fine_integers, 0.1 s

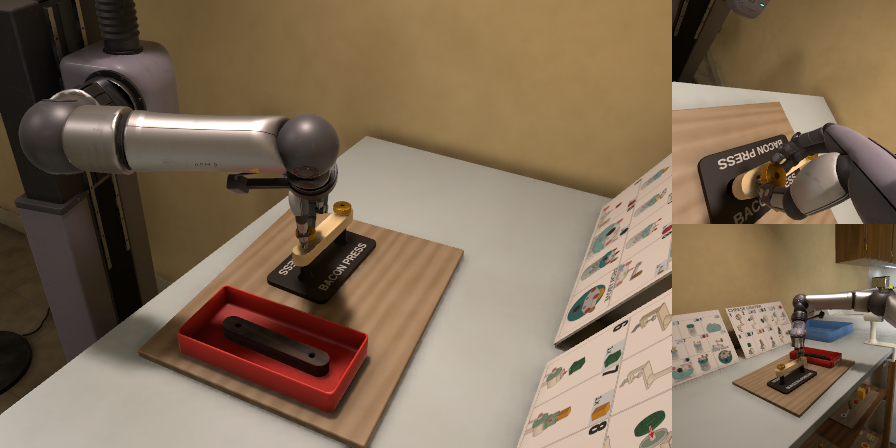R 474 -257 107, 0 0 -100, -22 98 0, 21, tips 13 22 104, 20 56 105, 5 57 105, -8 36 47. Base. Camera 682 -906 559, -21 81 -54, 97 26 3
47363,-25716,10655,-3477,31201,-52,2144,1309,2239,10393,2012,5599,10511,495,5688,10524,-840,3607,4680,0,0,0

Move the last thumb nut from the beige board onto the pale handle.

47324,-25642,10383,-3491,31195,-54,647,1471,4017,9818,1882,4704,10242,476,4697,10179,-837,3563,4714,-2,13,0
